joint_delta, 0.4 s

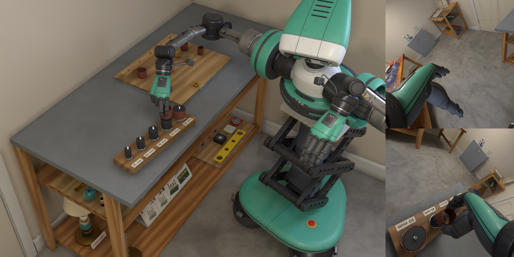R joints -29 90 54 106 107 -64 -26, 509 -372 129, 0 -1 -100, 77 64 -1, 42, tips 15 17 124, 23 74 125, 6 74 125, -10 42 56, -22 41 51. L joints 129 74 -69 125 91 -98 50, 441 250 308, 0 0 -100, -100 0 0, 96, tips 15 12 123, 21 -106 124, 4 -106 125, -13 -107 122, -28 -104 102. Torso joints 132. Base. Camera 1440 750 1337, -52 -54 -67, -73 69 1

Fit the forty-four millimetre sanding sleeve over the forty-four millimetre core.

R493482487512492530488485t501512498i499494499m500494498r500500500l500500500 B500500500
